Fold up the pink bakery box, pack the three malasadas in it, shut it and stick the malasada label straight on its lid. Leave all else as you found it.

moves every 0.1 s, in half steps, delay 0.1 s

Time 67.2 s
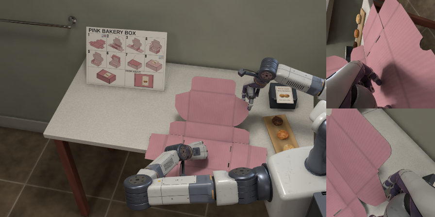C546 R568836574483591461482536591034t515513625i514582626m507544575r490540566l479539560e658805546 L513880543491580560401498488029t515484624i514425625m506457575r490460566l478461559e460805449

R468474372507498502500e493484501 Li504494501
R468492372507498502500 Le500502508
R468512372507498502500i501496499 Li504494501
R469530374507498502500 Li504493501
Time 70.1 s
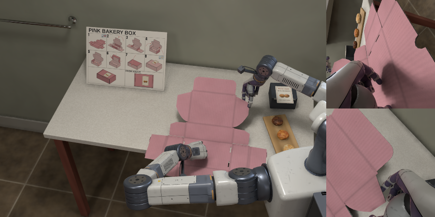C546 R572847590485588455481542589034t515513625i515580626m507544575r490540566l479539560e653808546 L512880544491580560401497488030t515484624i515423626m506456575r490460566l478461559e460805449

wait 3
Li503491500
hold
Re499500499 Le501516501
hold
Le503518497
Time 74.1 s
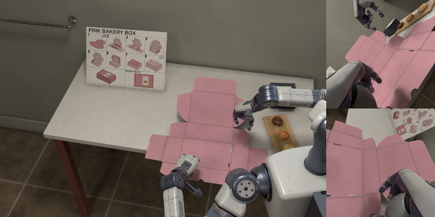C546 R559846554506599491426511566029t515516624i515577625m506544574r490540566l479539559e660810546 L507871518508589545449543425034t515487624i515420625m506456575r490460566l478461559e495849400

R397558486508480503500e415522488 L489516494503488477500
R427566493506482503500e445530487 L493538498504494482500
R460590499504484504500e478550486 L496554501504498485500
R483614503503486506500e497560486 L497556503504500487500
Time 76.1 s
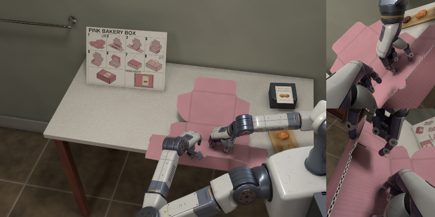C546 R538880552501600500414501551028t515516624i515575626m506544574r490540566l479539559e642827540 L512866542511598518448521417038t515491625i515420625m506456575r490460566l478461559e468834435

L507516535500500500500t499488499
Ri501508500 Lt499489499
Ri501509500 L497502500
L493496484
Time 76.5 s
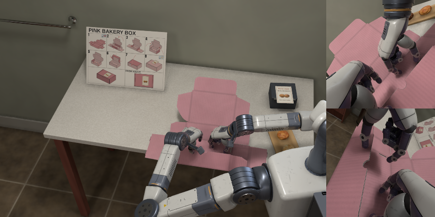C546 R538880552501600500414501551029t515516624i515576625m506544574r490540566l479539559e642827540 L513868547511598517448520417032t515485624i515420625m506456575r490460566l478461559e468836444

Ri500509501 L489488460501500499500t499495500
L485486439503500497500
L484496429511496492500t499499500
L481508432520492486500t500501500
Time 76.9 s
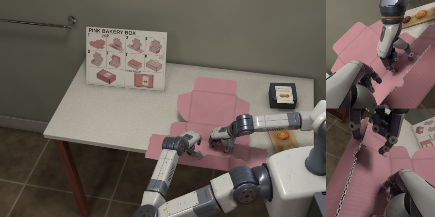C546 R538880552501600500414501551029t515516624i515577625m506544574r490540566l479539559e642827540 L511865538512597519448523417027t514480624i515420625m506456575r490460566l478461559e467831435

Ri500509501 L478522440523490486500t500503500
L479530453520490489500t501504500
L486524472t501505500
Ri501510501
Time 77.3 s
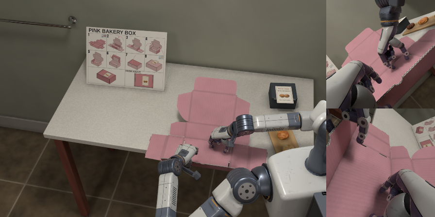C546 R538880552501600500414501551029t515516624i515577625m506544574r490540566l479539559e642827540 L508869527518592535457539419030t515483624i515420625m506456575r490460566l478461559e481844413

L496504501500500500500t500503500
hold
hold
hold
hold
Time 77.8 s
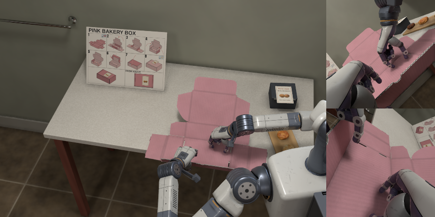C546 R538880552501600500414501551029t515516624i515577625m506544574r490540566l479539559e642827540 L508869526518592535457540419033t515487624i515420625m506456575r490460566l478461559e484845411

Ri500511501 L496504504
L494506506
hold
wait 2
L456508515490520504500
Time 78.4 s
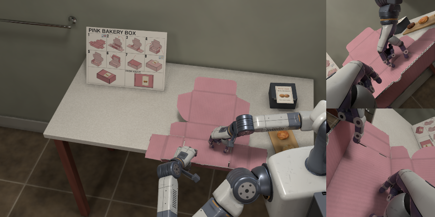C546 R538880552501600500414501551029t515516624i515577625m506544574r490540566l479539559e642827540 L507870527518592535457540419034t515487624i515420625m506456575r490460566l478461559e483845411

L418510527482540507500
L402508534479548507500
L418508530480546505500
L437506527484540504500
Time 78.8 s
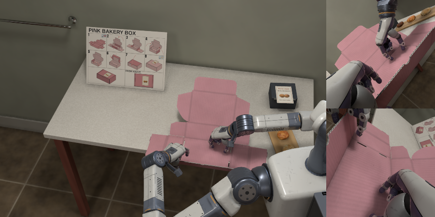C546 R538880552501600500414501551029t515516624i515577626m506544574r490540566l479539559e642827540 L495871530521595522438530427034t515487624i515420625m506456575r490460566l478461559e473838424

Ri500512500 L452504525487536504500
Ri501512500 L471502525489532503500
L488498528490530501500
Ri501512501 L505488540493526498500
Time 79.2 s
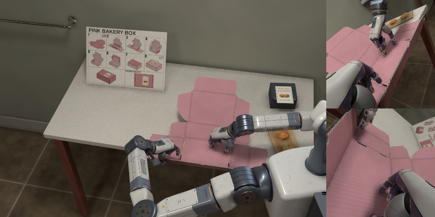C546 R538880552501600500414501551029t515516624i515577625m506544574r490540566l479539559e642827540 L485871534522597506420522444034t515487624i515420625m506456575r490460566l478461559e465829441

L516478551494524497500
Ri500512501 L532476550494528497500
L543478542493534498500
Ri500513500 L555482528492540497500t500498500
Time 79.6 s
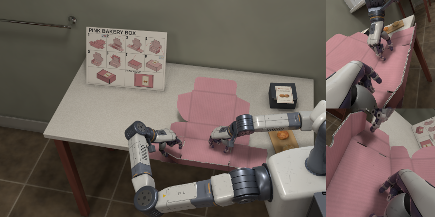C546 R538880552501600500414501551029t515516624i515577626m506544574r490540566l479539559e642827540 L489867542524597497411521460035t515489624i515420625m506456575r490460566l478461559e468834458

L558488514492540497500t500497500
L561496499490540498500
L558500488490538498500t500496500e514500540
L553506477490536498500e504492524
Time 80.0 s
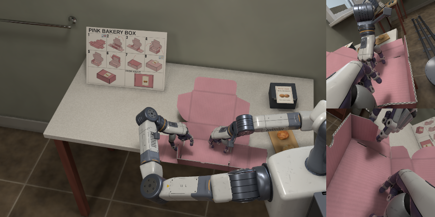C546 R538880552501600500414501551029t515516624i515577625m506544574r490540566l479539559e642827540 L501864544523596485403521485035t515489624i515420625m506456575r490460566l478461559e473837473

L547512468492536500500e500488514
L534514469492530500500t500497500e497488508
L520512475493520498500e493484501
L507508487496510499500e492486497
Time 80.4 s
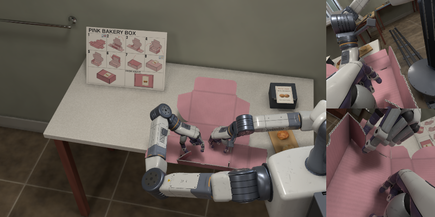C546 R538880552501600500414501551030t515516624i515577625m506544574r490540566l479539559e642827540 L511865538517595474402520509033t515487624i515420625m506456575r490460566l478461559e473835477

Ri500513501 L496504501500500500500e492486497
L477496525504484499500e492486494
L458492543507468499500
L444494543507460499500
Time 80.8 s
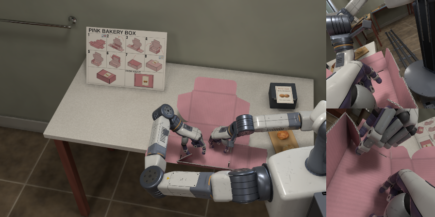C546 R538880552501600500414501551030t515516624i515578626m506544574r490540566l479539559e642827540 L511865537517595474402520509032t515485624i515420625m506456575r490460566l478461559e471832477

L439498535508458500500
L435504522510460502500t500501500
L436508512510462502500t500502500
L457508505506476500500
